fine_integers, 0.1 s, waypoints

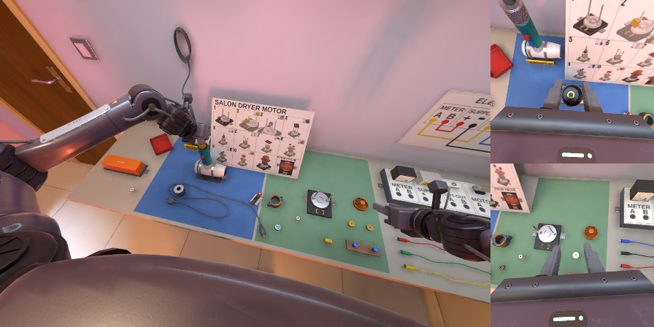R 431 -355 226, 61 11 -79, 17 -99 0, 39. L 574 282 254, 55 0 -84, -1 -100 0, 33. Base. Camera 127 15 755, 57 12 -81, 21 -98 0
43080,-35451,22624,-29059,-2500,-10016,3881,57367,28238,25435,-30093,244,-9012,3322,0,0,0

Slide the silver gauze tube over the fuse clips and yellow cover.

43083,-35464,22613,-29022,-2481,-10017,3880,57367,28238,23035,-30159,203,-9062,3119,1,-40,-1
